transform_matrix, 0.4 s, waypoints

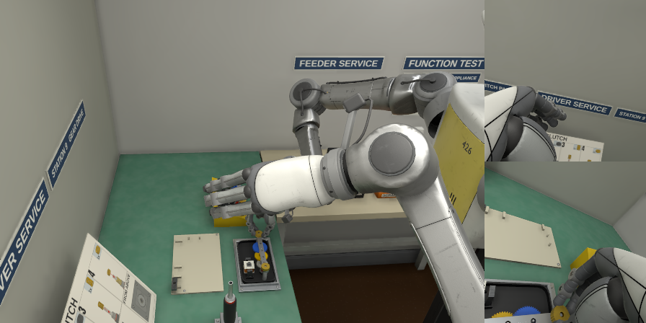R 534 -173 872, 3 0 -100, 89 -46 3, 15, tips 16 34 134, 26 66 136, 6 66 135, -11 47 60. L 587 266 1394, 34 -66 -67, -90 -43 -3, 104, tips 9 10 133, 25 -112 135, 7 -113 135, -11 -113 131. Camera 600 762 1776, 0 -83 -56, -100 -2 4
right matrix: 0.461 0.887 0.030 0.534 0.887 -0.461 0.000 -0.173 0.014 0.027 -1.000 0.872; gripper: 0.015; thumb: 0.016 0.034 0.134; index: 0.026 0.066 0.136; middle: 0.006 0.066 0.135; ring: -0.011 0.047 0.060
left matrix: 0.272 -0.900 0.341 0.587 -0.614 -0.435 -0.659 0.266 0.741 -0.030 -0.670 1.394; gripper: 0.104; thumb: 0.009 0.010 0.133; index: 0.025 -0.112 0.135; middle: 0.007 -0.113 0.135; ring: -0.011 -0.113 0.131

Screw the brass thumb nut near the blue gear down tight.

right matrix: 0.632 0.774 0.027 0.535 0.775 -0.632 -0.024 -0.172 -0.002 0.037 -0.999 0.871; gripper: 0.017; thumb: 0.016 0.033 0.134; index: 0.026 0.067 0.136; middle: 0.006 0.067 0.135
left matrix: 0.270 -0.900 0.342 0.587 -0.614 -0.435 -0.659 0.266 0.742 -0.032 -0.670 1.394
